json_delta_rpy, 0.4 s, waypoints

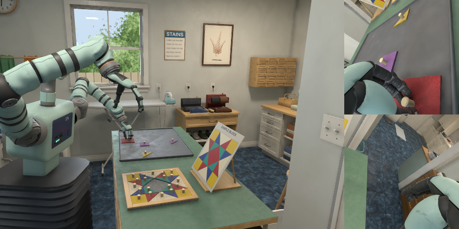R 499 -308 1287, 0 0 -100, 94 -34 0, 81, tips 13 -10 103, 18 89 104, 3 90 105. L 300 450 916, 0 0 -100, -87 50 0, 14, tips 13 -25 104, 20 -53 105, 6 -51 106. Base. Camera 693 -1074 1447, -6 97 -23, 100 7 1

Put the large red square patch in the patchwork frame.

{"right": {"position": {"x": 0.2, "y": 0.0, "z": -0.1}, "thumb": {"thumb_x": -0.1, "thumb_y": 0.0, "thumb_z": 0.0}}, "left": {"position": {"x": -0.2, "y": 0.2, "z": -0.1}, "grip": 0.05, "thumb": {"thumb_x": 0.1, "thumb_y": -6.2, "thumb_z": 0.0}, "index": {"index_x": 0.0, "index_y": 5.0, "index_z": 0.0}, "middle": {"middle_x": 0.0, "middle_y": 4.3, "middle_z": -0.1}}}
